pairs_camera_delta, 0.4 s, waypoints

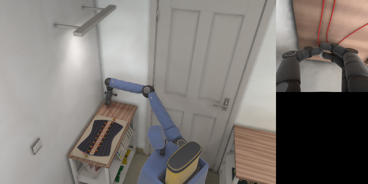R -323 124 2603, -14 76 64, -22 60 -77, 0, tips 0 -14 159, 15 5 160, -15 12 161. Base. Camera 1678, 1 -80 -59

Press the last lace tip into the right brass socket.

position x=+7 y=+6 z=-31 rotation rx=+9.2 ry=-10.9 rz=-8.5 thumb thumb_x=+0 thumb_y=+7 thumb_z=-4 index index_x=+0 index_y=-4 index_z=-2 middle middle_x=+0 middle_y=-6 middle_z=-3 | base forward=+0 left=+0 turn_left=+0.0
